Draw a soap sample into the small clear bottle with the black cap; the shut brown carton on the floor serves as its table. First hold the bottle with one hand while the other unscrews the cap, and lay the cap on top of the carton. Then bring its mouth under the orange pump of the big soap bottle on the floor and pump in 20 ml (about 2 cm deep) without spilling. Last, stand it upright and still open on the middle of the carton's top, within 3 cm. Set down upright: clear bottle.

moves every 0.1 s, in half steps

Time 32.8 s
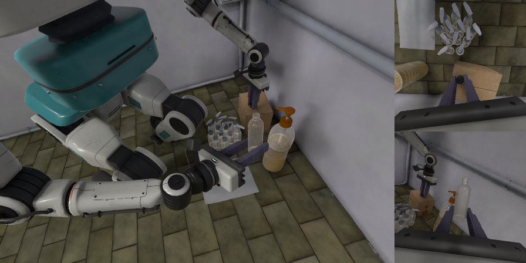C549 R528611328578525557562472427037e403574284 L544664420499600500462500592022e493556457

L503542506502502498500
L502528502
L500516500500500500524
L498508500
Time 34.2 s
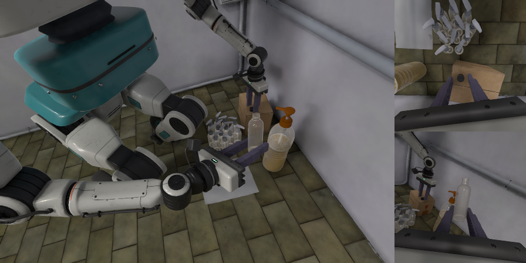C549 R528611328578525557562472427037e403574284 L544665419501600500463501593046e492557456

L494446479491510487500
L492444469488514482500e484460548
L491446461486518478500
L491448457485522476500
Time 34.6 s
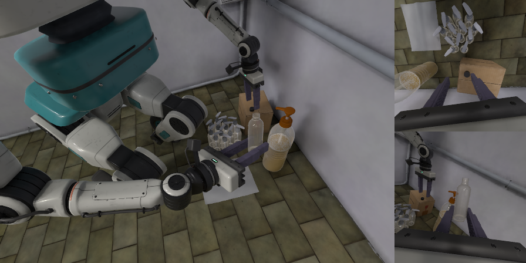C549 R528611328578525557562472427037e403575284 L543653413514599491474512596066e488549466

L489448454485522476500
L489448454485522474500
L487448454483522474500
L487448454483522474500
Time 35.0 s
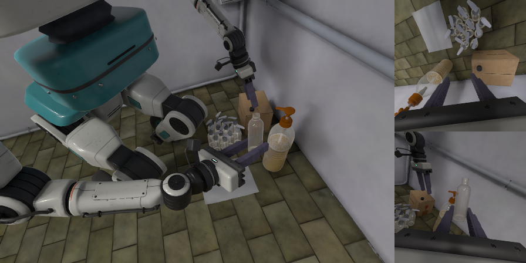C549 R528611328578525557562472427037e403575284 L540642403529592476494527596066e482542473

L487446454485522474500
L487446454485520474500
L487448454485520474500
L487448454485522474500
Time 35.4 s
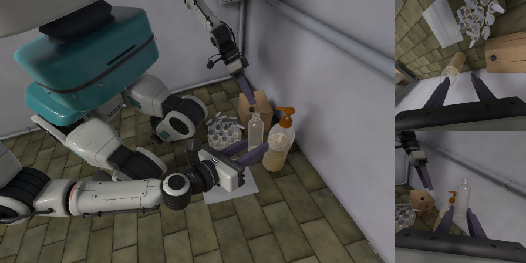C549 R528611328578525557562472427037e403575284 L537630393542582460516537592066e474539476

L485450454483522474500
L485456454483522474500
L485462454485522474500
L483466454485520474500
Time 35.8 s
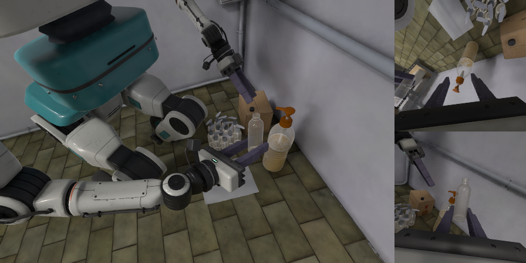C549 R528611328578525557562472427037e403575284 L534620383548567443539542582066e466539477

L481468453483520476500
L481470453483522476500
L481470453485522474500
L481470453485522474500
